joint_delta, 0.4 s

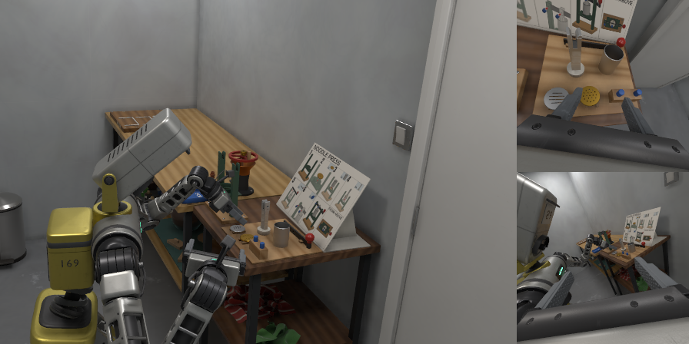R joints 7 50 48 124 -40 85 -17, 275 -269 1110, 25 97 -7, 95 -26 -15, 110. L joints 25 47 -2 131 -133 94 31, 467 285 929, 72 -11 -68, -6 -99 8, 72. Torso joints 295. Base. Camera 41 -1432 1746, 25 91 -34, 97 -24 7

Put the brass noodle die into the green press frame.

L532483403446395532542500 B500500500
